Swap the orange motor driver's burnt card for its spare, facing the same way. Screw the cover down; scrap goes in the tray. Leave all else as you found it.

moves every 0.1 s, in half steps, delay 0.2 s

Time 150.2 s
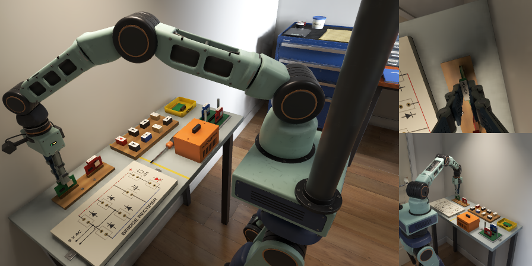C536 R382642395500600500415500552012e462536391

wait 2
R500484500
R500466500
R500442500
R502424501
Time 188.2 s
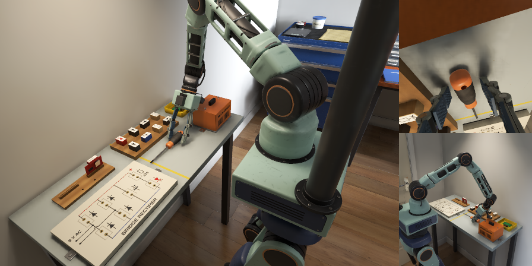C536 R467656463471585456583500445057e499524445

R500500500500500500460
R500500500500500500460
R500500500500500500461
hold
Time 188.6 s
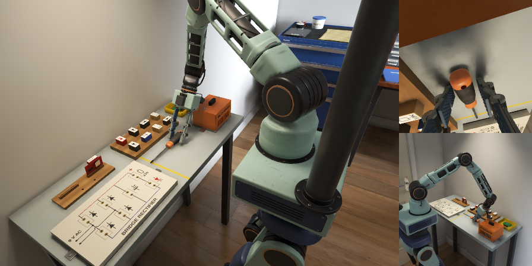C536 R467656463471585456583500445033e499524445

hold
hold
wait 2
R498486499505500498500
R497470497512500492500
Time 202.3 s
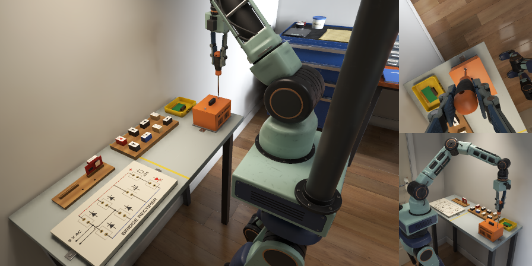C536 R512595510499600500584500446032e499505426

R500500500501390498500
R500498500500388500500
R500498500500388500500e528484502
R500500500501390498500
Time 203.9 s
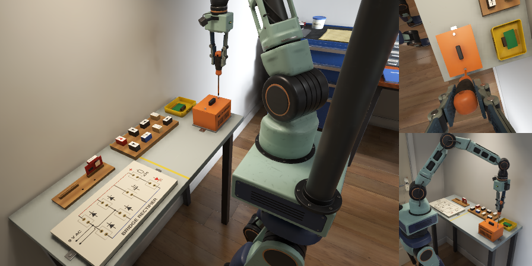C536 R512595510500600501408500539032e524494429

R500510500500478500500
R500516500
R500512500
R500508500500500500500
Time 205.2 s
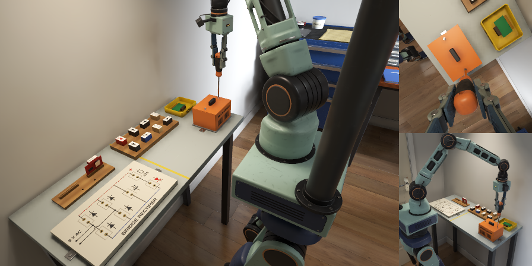C536 R512597510500600500443500583032e520495429

R497506501500608500500
R497506501500606500500
R500506500500606500500
R500506500499606502500
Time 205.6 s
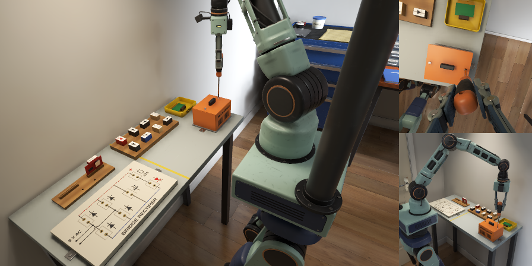C536 R512597510500600500528500596032e513498428

R500506500500608500500e466516498
R498506499500608500500
R498506499500606500500
R500506500500606500500e466520498
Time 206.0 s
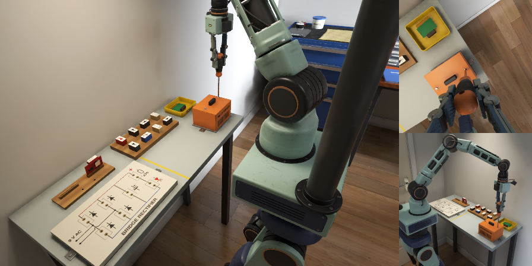C536 R512597510500600500588500548032e507500427

R500506500499606502500
R500506500500606500500
R498506499500606500500e463526499
R500506500500606500500
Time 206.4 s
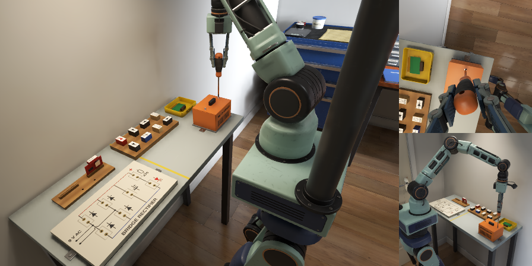C536 R512597510499600500596501472032e501504427

R498506499500608500500
R500506500500606500500
R500506500500606500500e464532501
R500506500498608499500
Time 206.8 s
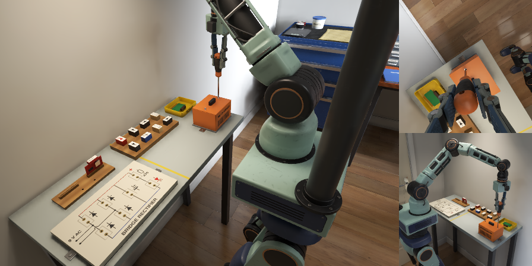C536 R512597510499600500548501412032e495508426

R498506499498600499500
R498496499500562500500
R501488498500516500500
R500488500498460499500
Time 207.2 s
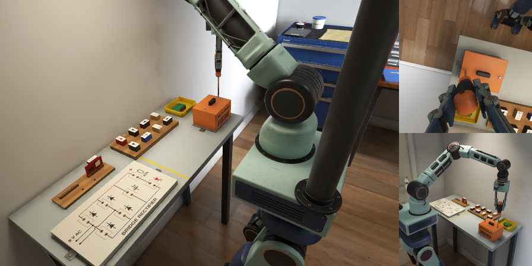C536 R512597510499600501485500401032e490513426

R502492501500414500500e520478500
R499496502501392498500
R500498500501390498500
R500498500500390500500
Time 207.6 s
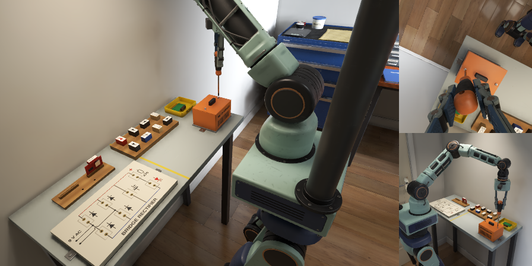C536 R512595510499600500537500407032e493509426

R502498501500388500500
R500498500501390498500e528480502
R498500499501390498500
R500500500500388500500
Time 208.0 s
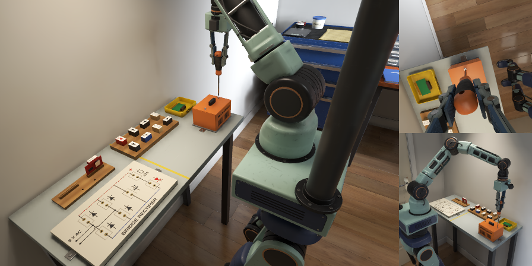C536 R512595510500600500589500455032e499505426

R502498501498388499500
R500498500501390498500e527486503
R498500499501390498500
R500500500501390498500
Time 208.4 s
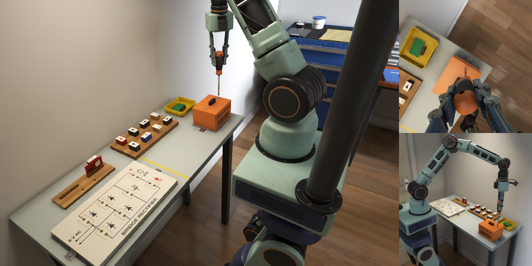C536 R512595510500600500589500545032e507500427

R502498501500388500500
R500500500498390499500e524490504
R500500500500390500500
R498500499501390498500
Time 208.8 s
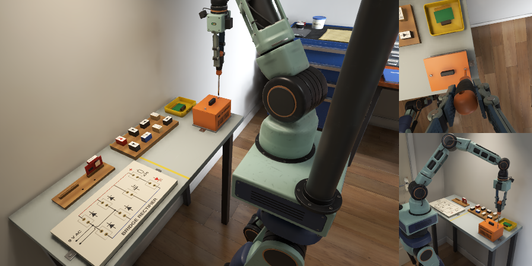C536 R512595510500600500526500596032e514497427

R502498501501388498500
R500498500501390498500
R500500500500390500500e521496503
R500500500500390500500
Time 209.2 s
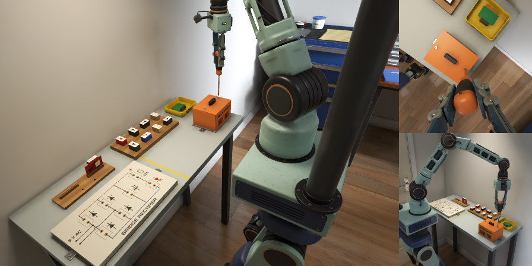C536 R512595510501600500455500590032e518495428

R500500500501396498500
R500500500501422498500
R500504500500454500500
R500510500500478500500
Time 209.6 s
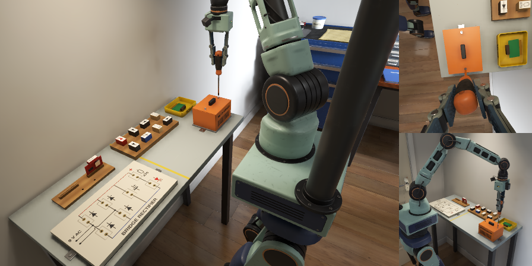C536 R512595510500600501404500527032e524494429

R500516500
R500512500
R500504500500500500500
hold
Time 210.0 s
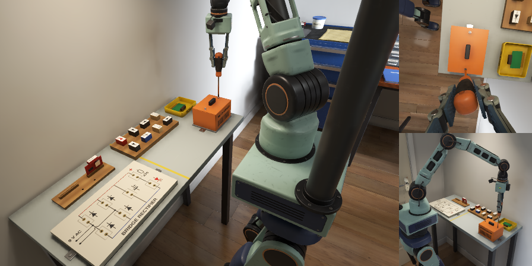C536 R512597510500600501402500517032e524495429

hold
R500506500500544500500
R500506500499588502500
R500506500499604502500
R498506499500606500500e469508497
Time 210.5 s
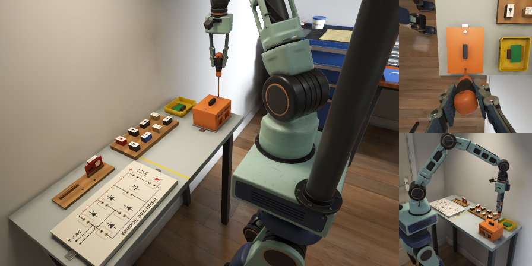C536 R512597510500600500411500546032e523495429

R498506499500606500500
R498506499500608500500
R500506500499606502500
R500506500499608502500e469512497
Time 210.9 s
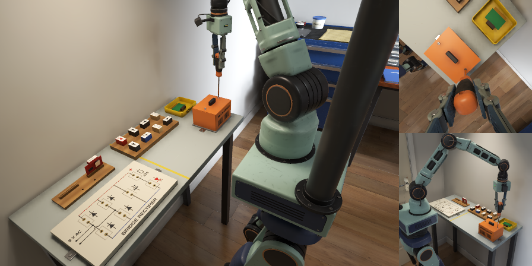C536 R512597510501600500460500592032e518496428

R497506501500606500500
R497506501500606500500
R498506499500608500500
R500506500500606500500
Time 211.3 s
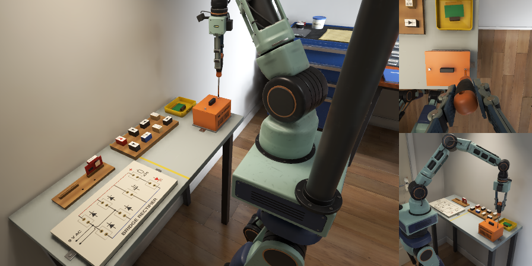C536 R512597510500600500546500589032e511499428

R500506500500606500500e466518498
R500506500500606500500
R500506500500606500500
R500506500500608500500
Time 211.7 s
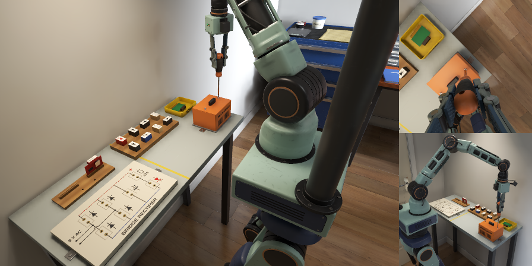C536 R512597510500600499595501530032e505501427

R500508500500608500500e461524498
R498508499500606500500
R498508499500606500500
R498508499500608500500
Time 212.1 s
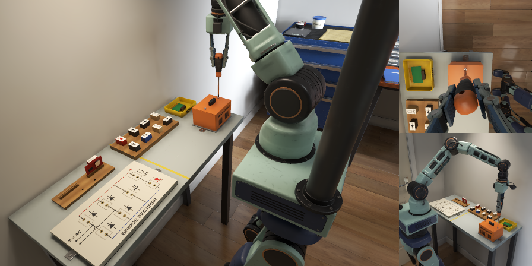C536 R512597510499600500589501454032e499505427

R500508500498606499500e465532500
R500508500498606499500e462534501
R498508499498606499500e465532500
R498506499500600500500e470530499
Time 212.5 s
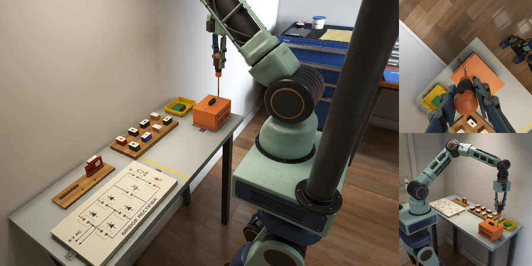C536 R512597510499600500530501405032e493511426

R498498499500564500500
R498490499499516497500
R500488500499458497500
R500492500500414500500
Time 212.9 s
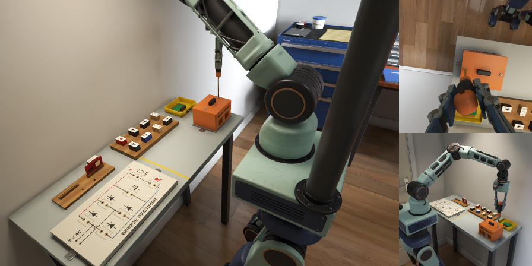C536 R512597510500600500485500401032e489514426

R502496501500394500500
R500498500500390500500e529474500
R500498500500390500500
R500498500500390500500
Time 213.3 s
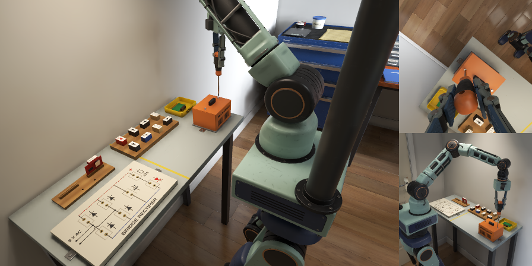C536 R512596510500600500555500416032e495508426

R500498500500390500500
R499498502501390498500e528482502
R500500500501388498500
R500500500501390498500
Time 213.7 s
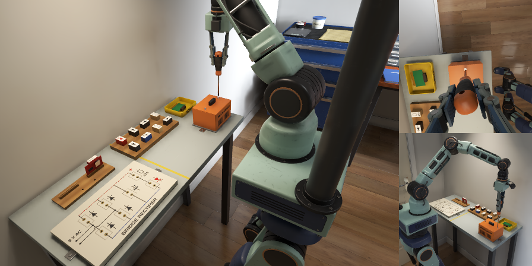C536 R512596510499600500597500474032e501504426

R500498500498390499500
R500498500498388499500e526486505
R500500500500390500500
R501502498501388498500
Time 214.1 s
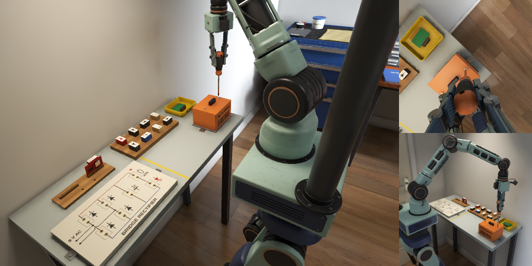C536 R512595510500600499578500562032e509499427

R502500501501390498500
R500498500501388498500
R500498500500390500500e523492502
R500498500500388500500
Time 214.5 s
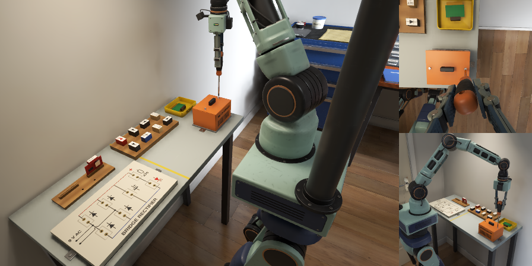C536 R512596510501600500506500600032e515496427

R500500500501390498500
R500500500501390498500
R500500500500388500500
R500500500500394500500
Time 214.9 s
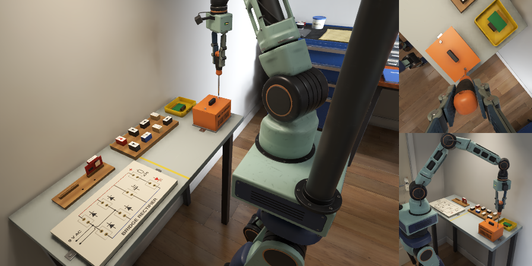C536 R512596510501600500438500579032e519495428

R500500500500422500500
R500504500500454500500
R500510500500478500500
R500516500
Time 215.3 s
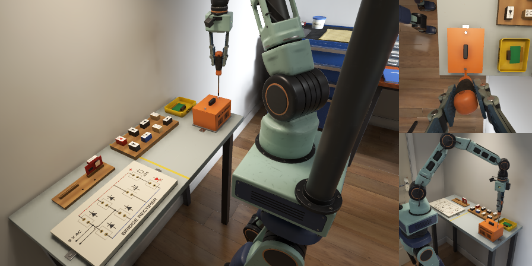C536 R512596510500600500402500520032e525494429

R500512500
hold
hold
R500506500500544500500e479504497
R500506500500588500500
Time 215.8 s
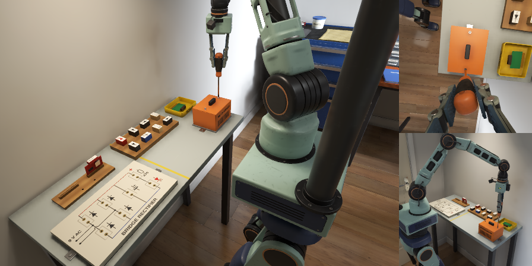C536 R512597510500600500402500517032e525495430

R498508499500606500500
R498508499500606500500
R500508500500606500500
R500508500499606502500
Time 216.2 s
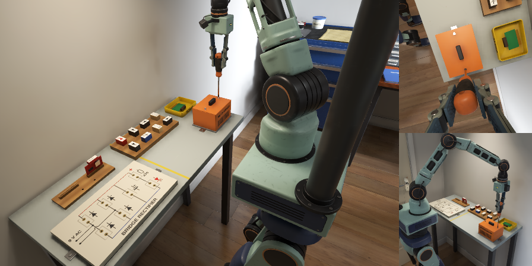C536 R512597510500600500429500570032e519496429

R500508500499606502500
R498508499500608500500e464514497
R497508501500608500500e462516496
R497508501500606500500e466514498
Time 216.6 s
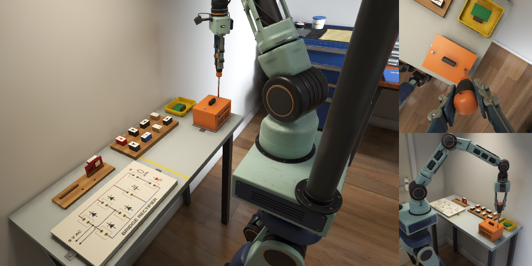C536 R512597510500600500499500600032e514497428

R500508500500608500500e470514498
R500508500500608500500e470516498
R500508500500608500500e468518499
R500508500500606500500e466518498
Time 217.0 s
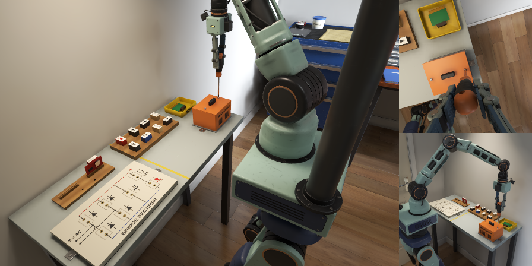C536 R512597510500600500570500571032e508500427

R498508499500606500500e466520498
R498508499500608500500e466522498
R500508500500608500500e466522498
R500508500500606500500e467524500
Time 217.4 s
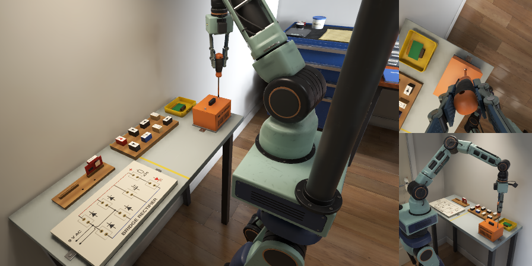C536 R512597510499600500600501501032e502504427

R500508500500606500500e467526500
R498508499500606500500e465528500
R498508499500606500500
R498508499500608500500
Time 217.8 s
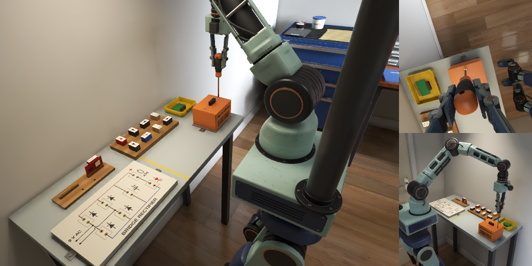C536 R512597510499600500571501430032e495508426

R500508500500608500500
R500508500500600500500e471532502
R500500500498564499500e478524501
R498490499499516497500
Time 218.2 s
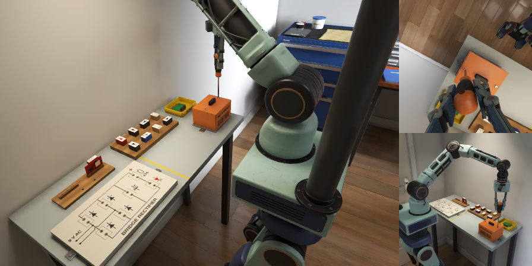C536 R512597510499600501502501400032e490514426

R500488500499460497500
R501490498500414500500
R502496501500394500500
R500498500500388500500e529474500
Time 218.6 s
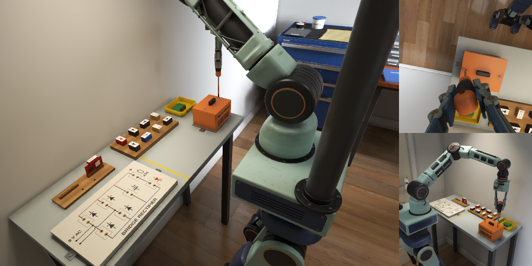C536 R512596510500600500497500400032e489513426

R499498502500388500500
R499500502500390500500
R500500500501390498500
R500498500501390498500e527480499
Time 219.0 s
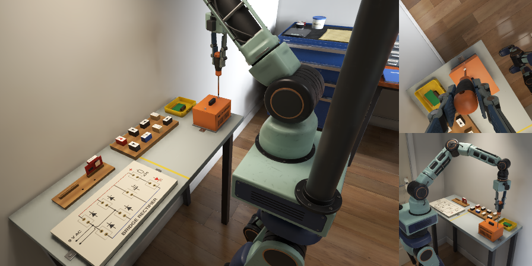C536 R512596510499600500571500430032e496507426

R500498500500390500500
R500500500500390500500
R503500499501390498500
R500498500501388498500e525486503
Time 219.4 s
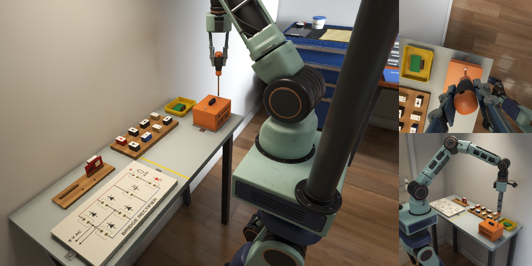C536 R512596510500600500599500515032e505501426

R498498499499390497500
R500500500499388497500
R502500501500390500500
R500498500500390500500
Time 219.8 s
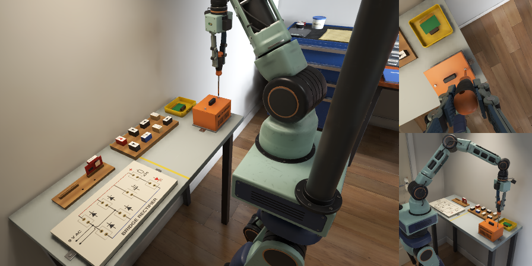C536 R512596510501600499555500584032e511498427

R500500500500388500500
R500500500501390498500e523492504
R500500500501392498500
R500498500501390498500
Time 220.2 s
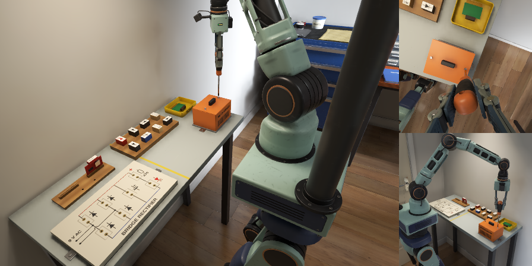C536 R512596510500600500475500597032e517496428

R500500500500390500500
R500502500500396500500
R500502500500422500500
R500502500500452500500e504500502
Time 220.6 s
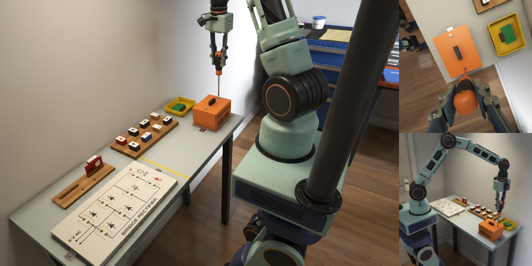C536 R512596510500600500412500547032e523494429

R500508500500478500500
R500516500
R498512499
R500506500500500500500
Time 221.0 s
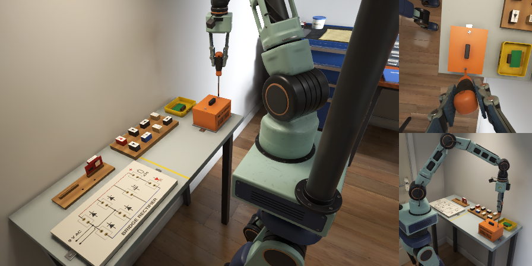C536 R512597510500600500402500517032e524495429

hold
hold
R500508500500544500500
R498508499500588500500
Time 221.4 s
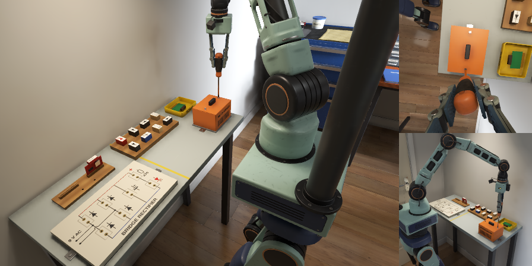C536 R512598510500600500401500517032e524495430

R498508499500606500500
R500508500500606500500
R500508500499606502500e470510498
R500508500499606502500e469510497
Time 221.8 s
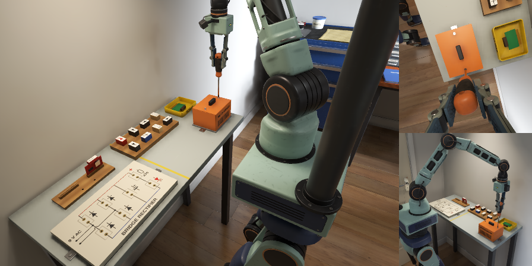C536 R512598510501600500429500570032e519496429

R498508499500606500500e469510497
R498508499500606500500e470512498
R499508502500608500500e470514498
R499508502499608502500e470514498
